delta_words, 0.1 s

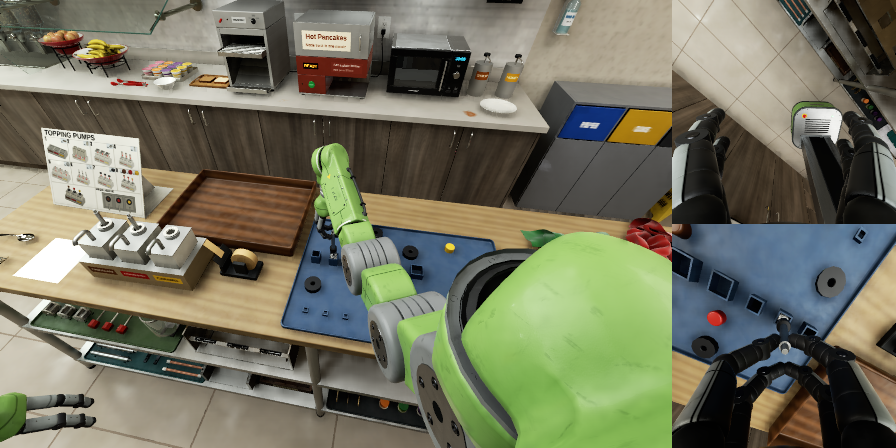R -14 662 629, 0 100 0, -94 0 -34, 5, tips 19 -10 146, 18 12 146, -18 5 145, -18 -5 145. L -510 616 92, 0 100 0, 82 0 57, 126, tips 18 74 147, 18 -74 147, -18 -74 147, -18 74 147. Base. Head -35 45. Camera 805, 0 71 71, 100 0 0

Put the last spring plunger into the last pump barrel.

R right 1 up 33 away 1 close 5t500523488i500467480m500471481r500529481 L right 0 tipaway 0 B500500500
